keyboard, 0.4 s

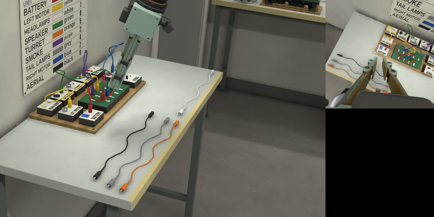R -84 630 1444, -33 94 2, 6 1 100, 23. Camera 1577, 3 44 90, 100 -8 0

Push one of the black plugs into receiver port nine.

> a3 r1 s29 k2 e15 l10
